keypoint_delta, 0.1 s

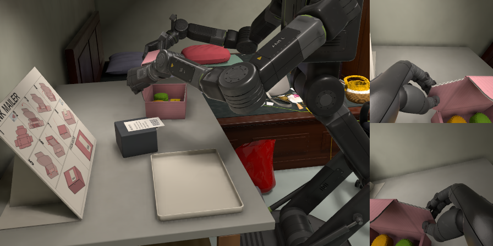R -151 378 1542, -9 62 -78, -99 0 12, 10, tips 16 33 124, 23 60 125, 6 58 125, -10 41 66, -22 39 60. L -164 379 1242, -4 62 78, 100 0 5, 3, tips 15 -38 125, 24 -56 126, 6 -58 126, -10 -40 66, -21 -39 59. Base. Camera 1333, -1 40 92, 100 3 0

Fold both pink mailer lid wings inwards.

R500500500491501501508501499t499504500i500495500m500495500r500500500l500500500 L500500500496500499505500500t500495499i500505500m500506499r500500499l500500500 B500500500
